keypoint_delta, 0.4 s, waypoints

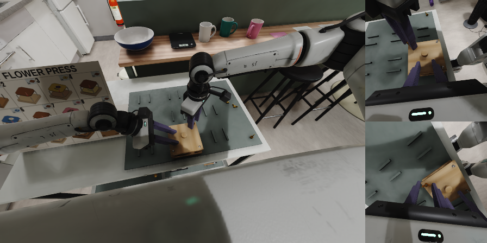R 48 449 285, 0 100 0, -55 0 -84, 38. L -36 452 214, 65 75 13, 19 0 -98, 38. Base. Head -10 57. Camera 527, 0 84 54, 100 0 0

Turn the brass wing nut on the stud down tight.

R517501493501499499500499500 L501510500495503498495504498 B500500500 E500500
